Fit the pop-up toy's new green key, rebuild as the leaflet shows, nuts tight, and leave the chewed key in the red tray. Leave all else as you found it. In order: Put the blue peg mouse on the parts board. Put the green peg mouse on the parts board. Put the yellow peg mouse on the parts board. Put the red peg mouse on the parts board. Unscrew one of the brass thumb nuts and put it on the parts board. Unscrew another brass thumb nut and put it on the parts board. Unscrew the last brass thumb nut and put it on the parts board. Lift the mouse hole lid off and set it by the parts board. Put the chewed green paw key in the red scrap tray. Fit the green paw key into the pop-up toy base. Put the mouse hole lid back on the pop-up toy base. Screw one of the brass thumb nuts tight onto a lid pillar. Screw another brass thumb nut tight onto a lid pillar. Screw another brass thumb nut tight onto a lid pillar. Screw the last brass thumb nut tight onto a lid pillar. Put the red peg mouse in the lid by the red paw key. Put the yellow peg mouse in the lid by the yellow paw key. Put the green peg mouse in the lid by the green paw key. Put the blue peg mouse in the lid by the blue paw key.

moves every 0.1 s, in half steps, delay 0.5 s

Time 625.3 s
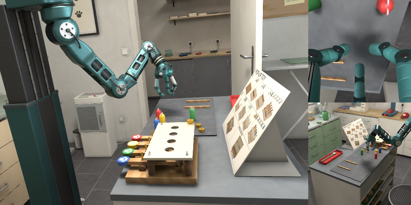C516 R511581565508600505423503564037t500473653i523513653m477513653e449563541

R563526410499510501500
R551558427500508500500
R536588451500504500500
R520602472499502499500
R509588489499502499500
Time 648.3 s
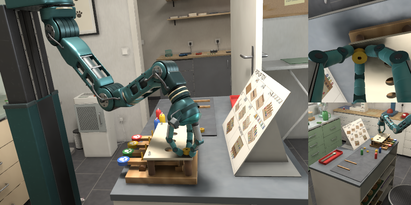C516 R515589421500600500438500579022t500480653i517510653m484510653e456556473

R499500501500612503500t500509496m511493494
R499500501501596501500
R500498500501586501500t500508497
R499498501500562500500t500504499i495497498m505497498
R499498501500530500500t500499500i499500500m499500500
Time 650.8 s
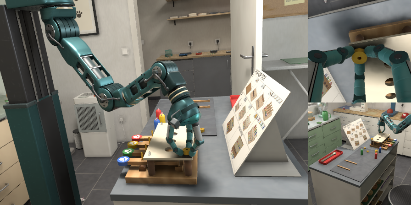C516 R515589421500600500438500578020t500481652i516509652m484509652e455556473

R500498500500614503500
R499498501500598503500
R499500501499586501500
R499498501500564500500t500504499i495497498m505497498
R497498500500532500500t500500501i499500500m500500501
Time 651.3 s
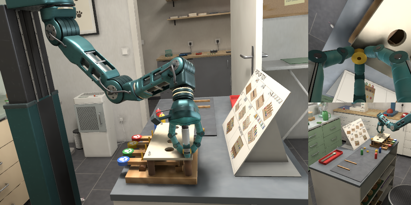C516 R515590421501600501521499598020t500481651i515509652m484509652e465548473

R499500501501492499500t500499500i501500500m499500500
R499500501500454500500t500498499i501501499m499501499
R499500501500428500500t500498499i501501499m499501499
R500500500500412500500t500497500i502501500m498501500
R500500500500396500500t500498500
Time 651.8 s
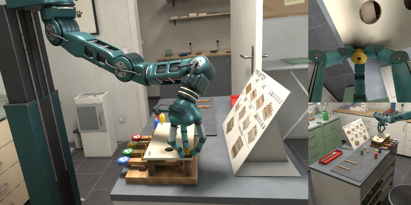C516 R515590421500600500587500549020t500481651i515509652m484509652e475528466

R499502501500384500500t500499500i502501500m498501500
R497500500500380500500i502501500m498501500
R499500499499378499500t500502501i497498500m504498500
R499500499499378499500i497498501m503498501
R499500499499400499500t500503501
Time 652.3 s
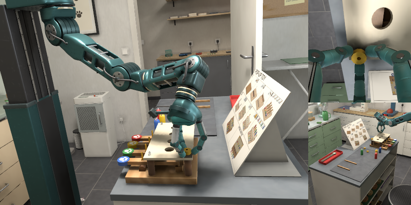C516 R515589421500600500567499575025t500478651i517510651m482510652e470540470

R500500500499446499500t500504500i497498500m503498500
R500502500501508499500t500501500i498499499m502499499
R499502501503568500500t500504498i493496497m507496497
R500502500501606501500t500506497i491495495m509495495
R501502501499620501500
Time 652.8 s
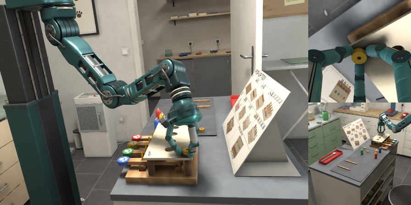C516 R515589421500600500458500591025t500478652i517510652m482510652e458555474

R500500500499622501500t500508497i492495496m510494495
R501500499500622500500t500509496i491495495
R501500499500616500500i491494495m511493494
R499500499500600500500m511493494
R499500499501588501500m511493494
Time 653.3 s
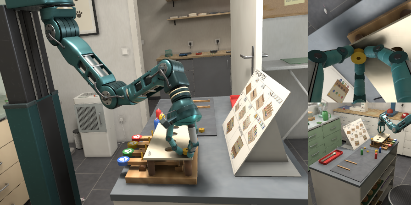C516 R515589421500600501465499594021t500480652i515509652m484509653e459554474

R499500499501568501500t500505498i495497497m506496497
R497500500501536501500t500501500i499500500m501500500
R497500500500496500500t500499500i501500500m499500500
R497500500500456500500t500498500i501501500m499501500
R499500501500430500500t500498500i501501500m498501500
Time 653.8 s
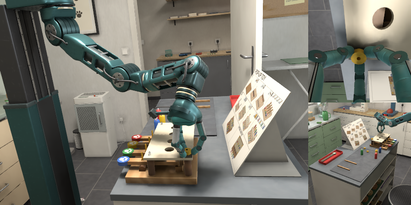C516 R515590421501600500571499570019t500481652i515508652m484509652e472537469

R500502500500414500500t500497500i502501500m498501500
R500502500500398500500t500498500m498501500
R499502501500384500500i503502500m497501500
R499500501499378499500
R497500500500376497500t500504500i497498500m504498500
